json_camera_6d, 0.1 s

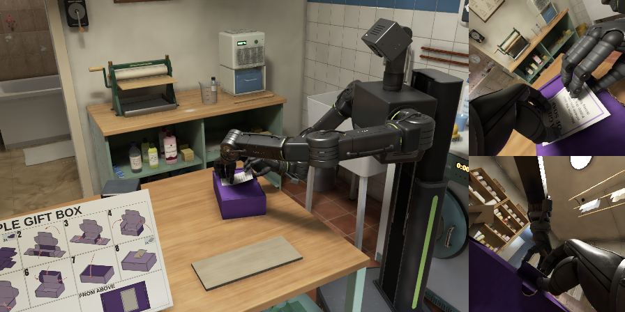R 50 60 1492, -87 49 2, -45 -79 -41, 14, tips 12 26 104, 18 53 105, 4 53 105, -11 53 102, -23 55 92. L -19 79 1485, 2 91 41, 34 38 -86, 35, tips 13 -15 104, 18 -63 105, 4 -63 105, -11 -64 103, -23 -66 92. Base. Camera 765, -3 -91 -41
{"right": {"position": [0.050, 0.060, 1.492], "rotation": [0.191, 0.365, -0.911, -0.455, -0.790, -0.411], "gripper": 0.014, "thumb": [0.012, 0.026, 0.104], "index": [0.018, 0.053, 0.105], "middle": [0.004, 0.053, 0.105], "ring": [-0.011, 0.053, 0.102], "little": [-0.023, 0.055, 0.092]}, "left": {"position": [-0.019, 0.079, 1.485], "rotation": [0.940, -0.156, 0.303, 0.340, 0.383, -0.859], "gripper": 0.035, "thumb": [0.013, -0.015, 0.104], "index": [0.018, -0.063, 0.105], "middle": [0.004, -0.063, 0.105], "ring": [-0.011, -0.064, 0.103], "little": [-0.023, -0.066, 0.092]}, "base": [0.000, 0.000, 0.000]}

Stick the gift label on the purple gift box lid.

{"right": {"position": [0.061, 0.059, 1.494], "rotation": [0.190, 0.364, -0.912, -0.456, -0.789, -0.411], "gripper": 0.015, "thumb": [0.012, 0.026, 0.104], "index": [0.018, 0.053, 0.105], "middle": [0.004, 0.053, 0.105], "ring": [-0.011, 0.053, 0.102], "little": [-0.023, 0.055, 0.092]}, "left": {"position": [-0.019, 0.088, 1.488], "rotation": [0.940, -0.162, 0.301, 0.341, 0.379, -0.860], "gripper": 0.034, "thumb": [0.015, -0.018, 0.104], "index": [0.018, -0.063, 0.105], "middle": [0.003, -0.067, 0.108], "ring": [-0.011, -0.064, 0.103], "little": [-0.023, -0.066, 0.092]}, "base": [0.000, 0.000, 0.000]}
